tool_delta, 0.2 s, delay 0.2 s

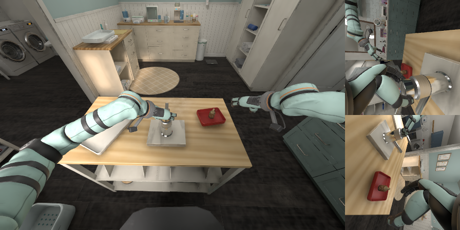R 309 351 368, 32 82 47, -83 0 56, 61, tips 13 2 104, 17 76 105, 3 76 105. L -31 394 353, 7 80 59, -99 1 10, 38, tips 10 -14 104, 18 -64 105, 4 -65 106. Camera 1353, 0 73 68, 100 0 0

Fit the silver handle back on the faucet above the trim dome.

R500501500500500500501t500500500i500500500m500500500 L501501501500500500508t501505500i500495500m500495500
